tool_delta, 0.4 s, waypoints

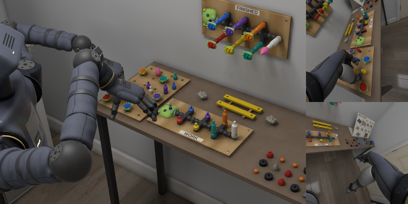R -117 881 1168, 0 100 0, 100 0 5, 96, tips 15 -12 123, 21 106 124, 4 106 125, -13 107 122, -28 104 102. L -223 1114 1646, 1 100 0, -100 1 7, 15, tips 15 -26 124, 15 -69 125, 6 -43 74, -9 -40 66, -22 -39 60. Base. Camera 1205, -4 58 81, 100 7 0

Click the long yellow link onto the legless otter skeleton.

R500501500 L499502536499500501501t500500500i500500500m500500500r500500499l500500500 B500500500
